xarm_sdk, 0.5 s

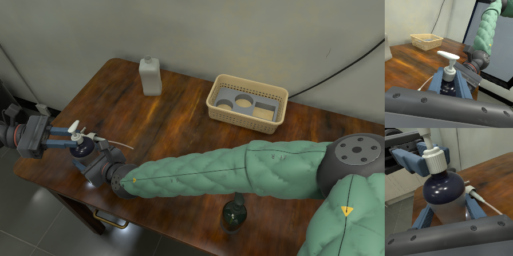R 480 422 59, 0 95 -31, 100 0 0, 64. L 476 428 144, 64 -75 -17, -76 -65 0, 26. Base. Camera 346 -75 722, 49 36 -79, 60 -80 0
right.set_servo_cartesian([480.4, 422.0, 58.7, -179.4, -72.1, 89.4])
right.set_gripper_position(496)
left.set_servo_cartesian([476.3, 427.6, 143.9, 179.6, -80.0, -49.3])
left.set_gripper_position(202)
base.move(0.0, 0.0, 0.0)

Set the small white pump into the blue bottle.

right.set_servo_cartesian([480.9, 422.5, 58.7, -179.9, -72.0, 89.8])
right.set_gripper_position(447)
left.set_servo_cartesian([476.6, 428.1, 140.7, 180.3, -80.3, -50.0])
left.set_gripper_position(585)
